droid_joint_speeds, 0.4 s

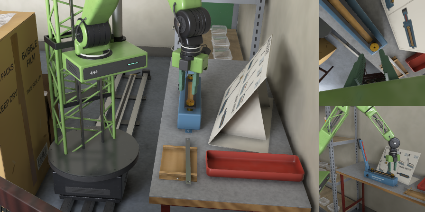R joints 1 32 110 0 39 65, 786 -8 131, 0 0 -100, 91 41 0, 37. Torso joints 560. Base. Camera 1802 -841 757, -72 51 -46, 57 82 2

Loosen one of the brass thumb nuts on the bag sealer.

[-0.02, 0.09, 0.02, 0.00, -0.10, -0.03, 0.64, 0.000, 0.000, 0.000, 0.000]
